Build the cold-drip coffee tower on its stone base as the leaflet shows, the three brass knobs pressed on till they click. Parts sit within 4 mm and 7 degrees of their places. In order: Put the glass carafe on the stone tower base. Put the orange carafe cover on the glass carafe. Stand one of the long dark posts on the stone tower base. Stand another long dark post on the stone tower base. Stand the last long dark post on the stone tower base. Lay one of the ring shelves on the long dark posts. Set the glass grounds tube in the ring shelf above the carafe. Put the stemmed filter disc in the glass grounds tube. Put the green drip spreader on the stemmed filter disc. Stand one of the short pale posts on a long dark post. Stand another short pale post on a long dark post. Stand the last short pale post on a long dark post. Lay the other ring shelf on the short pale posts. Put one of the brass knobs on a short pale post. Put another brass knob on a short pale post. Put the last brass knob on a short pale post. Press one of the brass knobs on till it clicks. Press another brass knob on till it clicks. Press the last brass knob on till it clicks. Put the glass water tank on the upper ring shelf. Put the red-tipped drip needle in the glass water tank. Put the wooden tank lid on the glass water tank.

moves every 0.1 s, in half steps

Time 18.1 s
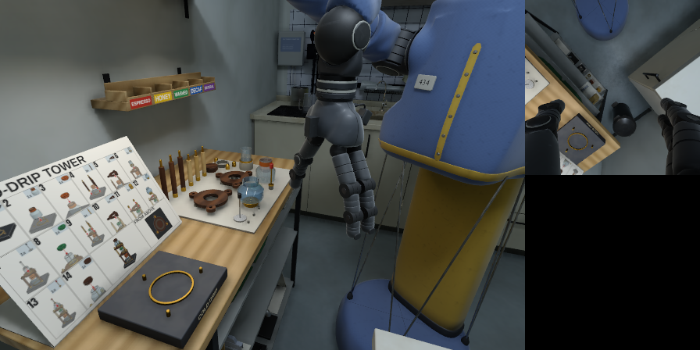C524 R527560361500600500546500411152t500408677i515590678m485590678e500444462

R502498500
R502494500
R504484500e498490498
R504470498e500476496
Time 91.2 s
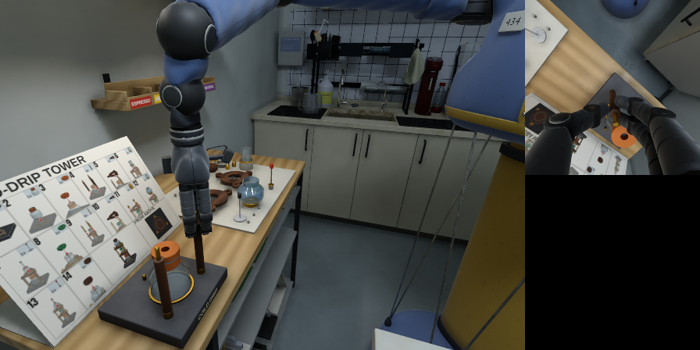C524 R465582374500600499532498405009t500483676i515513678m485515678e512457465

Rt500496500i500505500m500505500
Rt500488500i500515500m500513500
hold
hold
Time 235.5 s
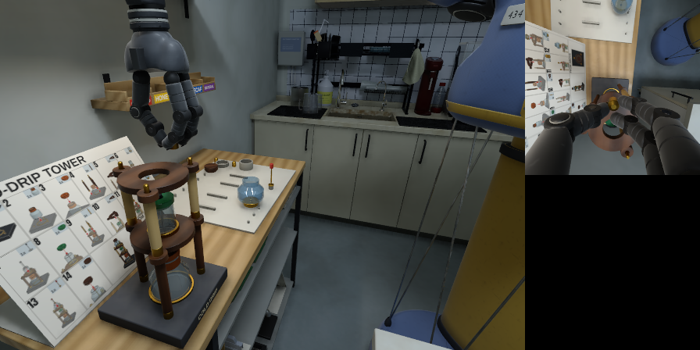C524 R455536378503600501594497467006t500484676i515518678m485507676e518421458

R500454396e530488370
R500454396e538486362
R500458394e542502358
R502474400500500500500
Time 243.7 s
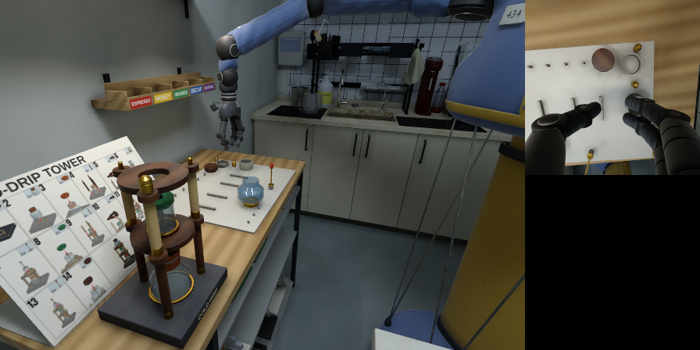C524 R467588532500600500546500589037t500470676i515530678m485529678e552452576

R507538595500480500500e530542534
R508548573500484500500e517542519
R508556543500490502500e504534504
R503544516502496502500
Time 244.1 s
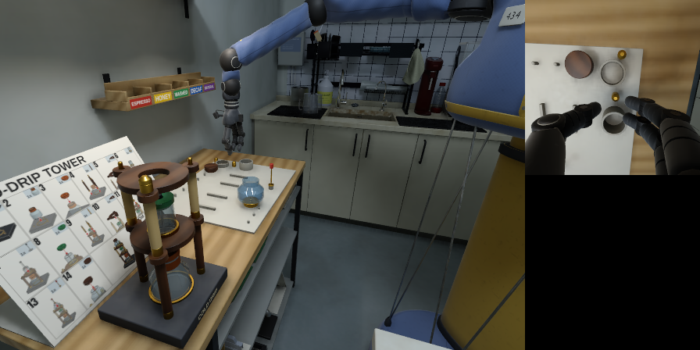C524 R468598545500600500537501593037t500470676i515530678m485529678e557459581

R504532502
R502514496
R502504498
hold
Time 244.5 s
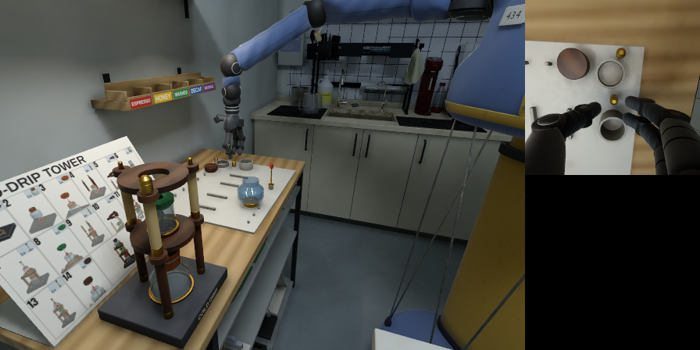C524 R468603546499600501537500593037t500470676i515530678m485529678e556461580

hold
hold
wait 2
R502494494
R500494494
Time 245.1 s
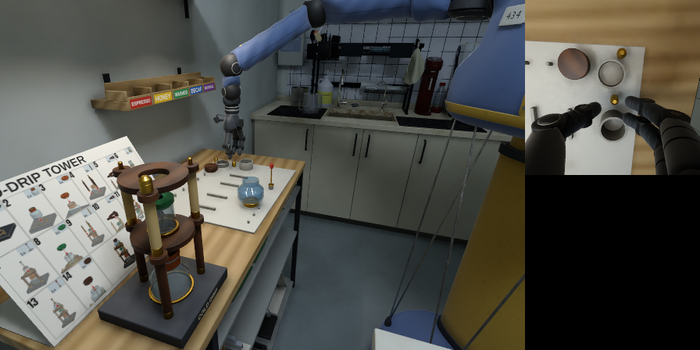C524 R468602545499600501537500593037t500470676i515530678m485529678e556461580

hold
hold
R504502500500502500500t500501500i500498500m500499500
R504508500498504500500t500504500i500495500m500496500
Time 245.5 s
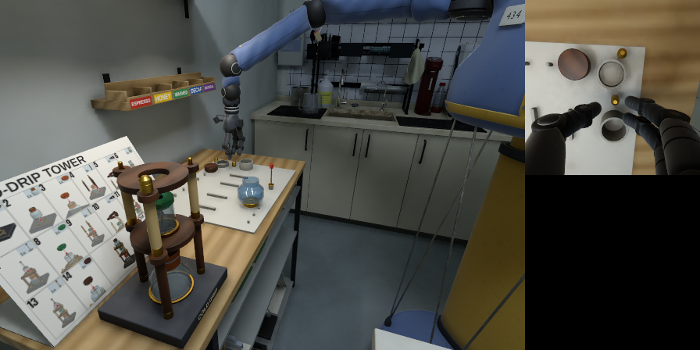C524 R468603546500600500537500593036t500470676i515529678m485528678e556461580

R502514498498506500500
R500516498500506502500t500504500i500495500m500496500
R502522498500504502500t500504500i500495500m500496500
R504530500t500504500i500495500m500496500
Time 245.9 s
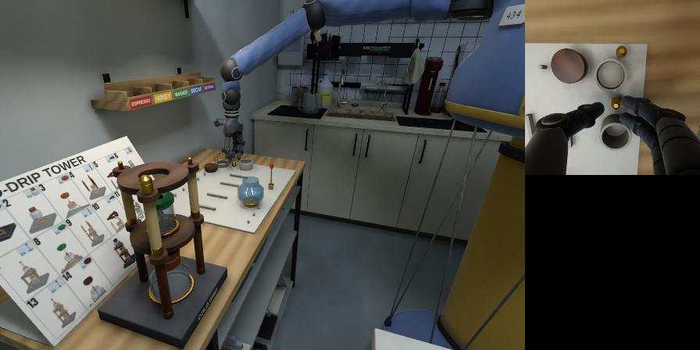C524 R467608546499600500541501591025t500476676i515523678m485523678e555463579

R504534500500502500500t500504500i500495500m500496500
R502530498t500504500i500495500m500496500
R502516498t500504500i500495500m500496500
Rt500504500i500495500m500496500
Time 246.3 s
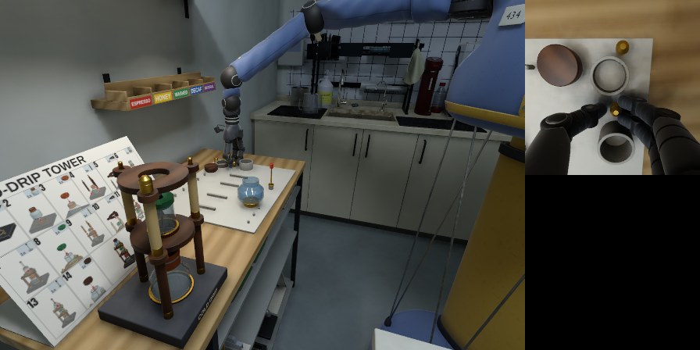C524 R467614546499600500541501591015t500480676i515517678m485519678e554466577

Rt500504500i500495500m500496500
Rt500504500i500495500m500496500
Rt500504500i500495500m500496500
Rt500499500i500499500m500495500
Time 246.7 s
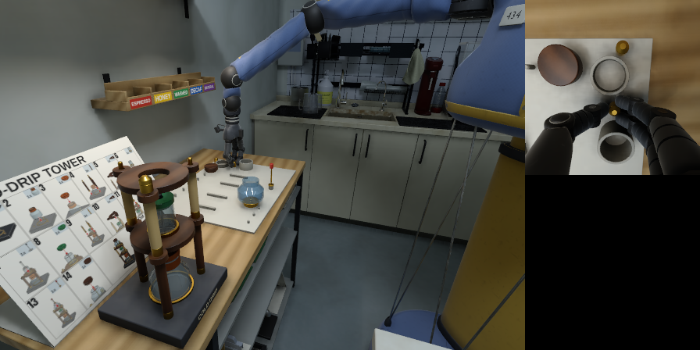C524 R467614546499600500541501591009t500483677i515513679m485516678e554466577

Rt500501500i500498499m500499500
Rt500504498i500496498m500498499
Rt500506498
Rt500505498i500497499
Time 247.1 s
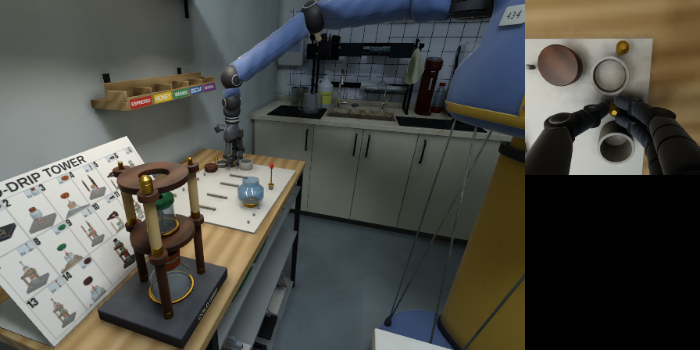C524 R467614546499600500541501591007t500484676i515512678m485515678e554466577

Rm500497499
hold
hold
Ri500496499
hold
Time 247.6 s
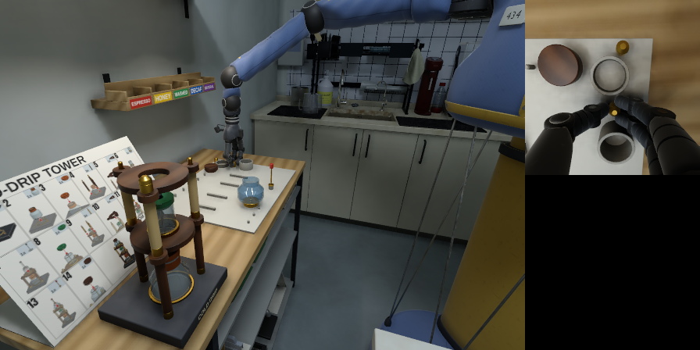C524 R467614546499600500541501591007t500484676i515512678m485515678e554466577

R504496500
Rt500505499
hold
Rm500496498
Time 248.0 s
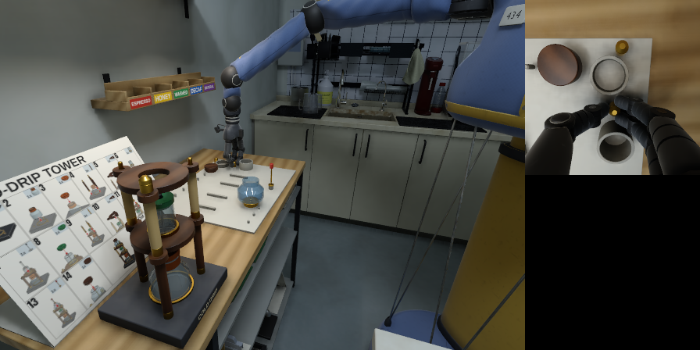C524 R468614546499600500541501591007t500484677i515512678m485515678e554466578

Rt500505498
R502490498
R502474498i500496498
R500454496
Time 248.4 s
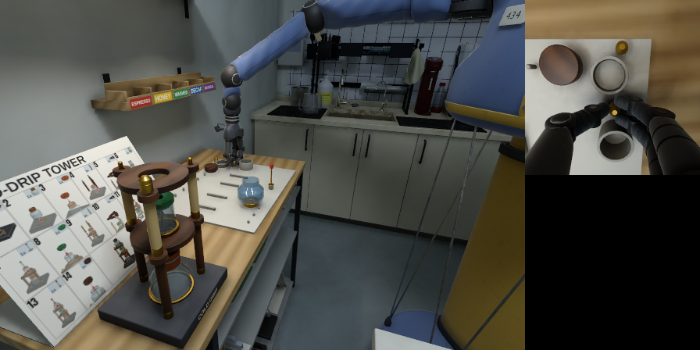C524 R468612546499600500541501591007t500484676i515512678m485515678e554466578

R499440490
R495440482e494478496
R493450476500498500500e489480489
R493468480
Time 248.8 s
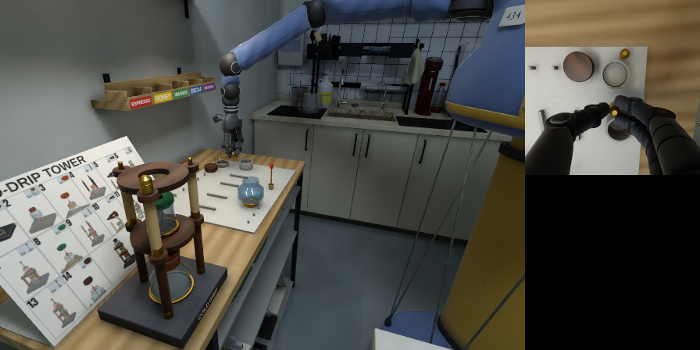C524 R466601543499600500541501591006t500484676i515512678m485515678e555460579

R499484490
hold
hold
hold
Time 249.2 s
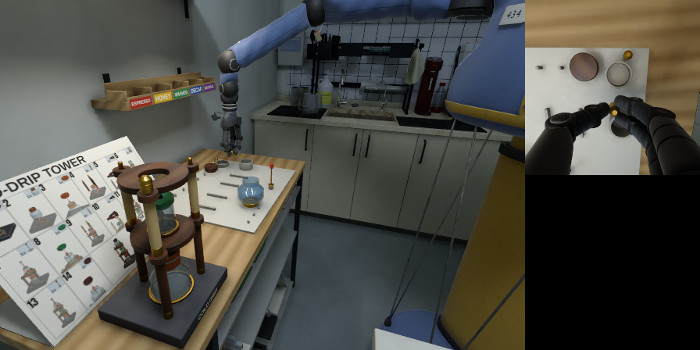C524 R466599542499600500541501591006t500484676i515512678m485515678e555460579

R498482466500496500500
R492468431500494500500
R486458403500492500500
R486454397500492500500
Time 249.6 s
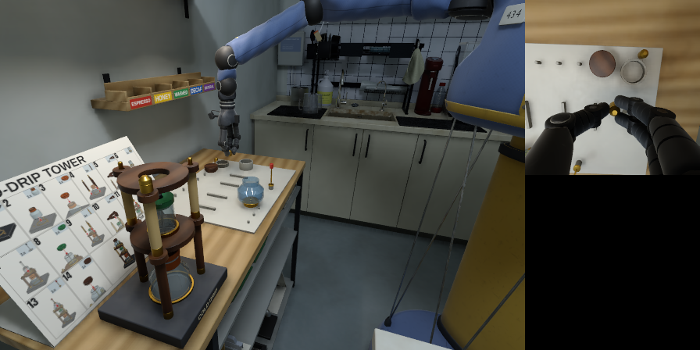C524 R464595530499600499537501593007t500485676i515512678m485515678e551458575

R484452395500492500500e455482447
R486452397502492500500
R484452397502490500500
R486452395500490498500
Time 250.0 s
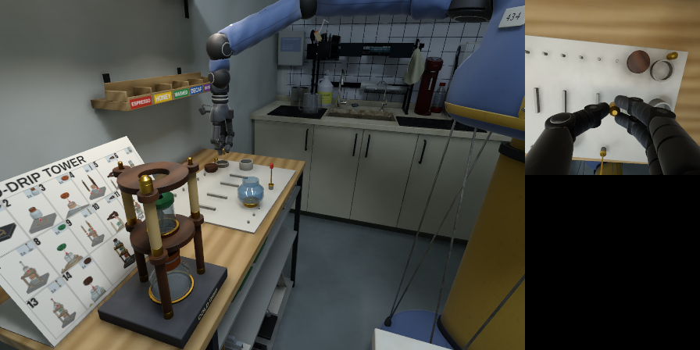C524 R460585509499600500531500595007t500484676i515512678m485515678e542454565

R486454395500490498500
R484454395500492500500
R486454397500492500500e458482433
R486452395500492500500e456478425
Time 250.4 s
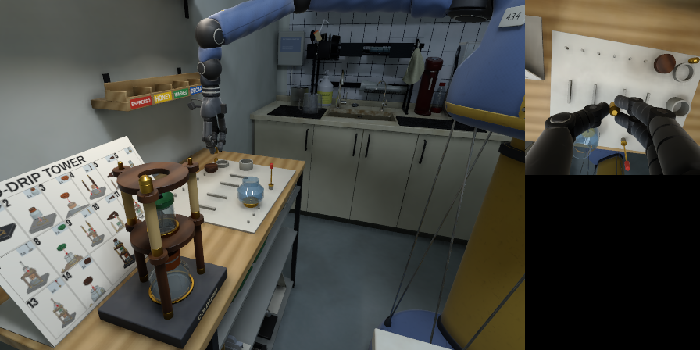C524 R456576487499600500525500597007t500484676i515512678m485515678e534450552

R484452395500490500500
R486456395500490500500
R486454397500492500500
R484452397500492500500
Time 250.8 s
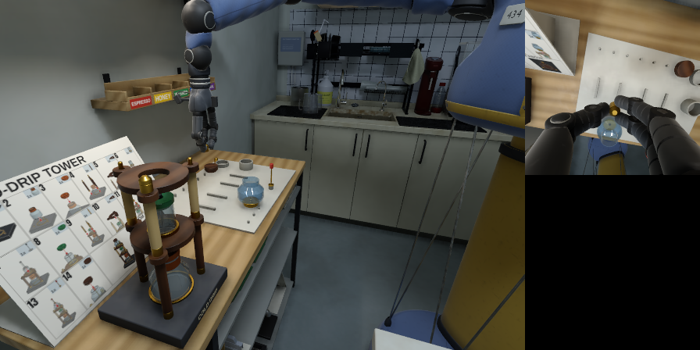C524 R452567465499600500519500598006t500484676i515512678m485515678e526445537

R486452395500490500500
R486454395500490500500
R486454395500492500500e472474404
R486452397500492500500e476454394
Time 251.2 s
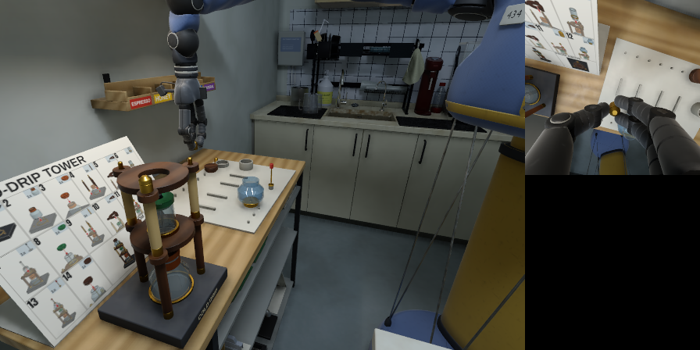C524 R448558444500600500512500599006t500485676i515512678m485515678e519440519

R486452395502492500500e480456391
R484452397500492502500e482472395
R484454397500490502500e486486401
R486452397500490502500e488490397
